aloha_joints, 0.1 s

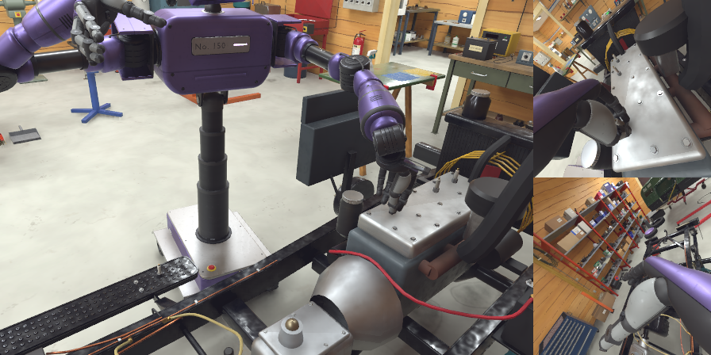R joints 74 74 -22 145 57 -99 148, 624 -460 1492, 85 45 -27, 43 -89 -14, 168, tips 26 -19 216, 37 182 218, 7 183 219, -22 184 213, -49 181 180. L joints 90 9 -106 38 80 -107 141, 919 361 902, -1 -1 -100, 41 -91 1, 9, tips 26 -64 217, 37 -98 219, 6 -101 220, -22 -95 213, -48 -98 191. Torso joints 493. Camera 1799 -674 1677, -77 43 -47, 46 88 5
[1.569, 0.158, -1.853, 0.666, 1.390, -1.871, 2.462, 0.06, 0.026, -0.064, 0.217, 0.037, -0.098, 0.219, 0.006, -0.101, 0.220, -0.022, -0.095, 0.213, -0.048, -0.098, 0.191, 1.295, 1.300, -0.389, 2.527, 0.994, -1.724, 2.577, 1.00, 0.026, -0.019, 0.216, 0.037, 0.182, 0.218, 0.007, 0.183, 0.219, -0.022, 0.184, 0.213, -0.049, 0.181, 0.180, 0.493]

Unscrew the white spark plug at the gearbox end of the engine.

[1.570, 0.152, -1.849, 0.655, 1.389, -1.885, 2.478, 0.00, 0.030, -0.083, 0.210, 0.036, -0.090, 0.216, 0.007, -0.091, 0.215, -0.022, -0.096, 0.213, -0.048, -0.099, 0.191, 1.287, 1.310, -0.383, 2.529, 0.998, -1.711, 2.578, 1.00, 0.026, -0.018, 0.216, 0.037, 0.182, 0.218, 0.007, 0.183, 0.219, -0.022, 0.184, 0.213, -0.049, 0.181, 0.180, 0.493]
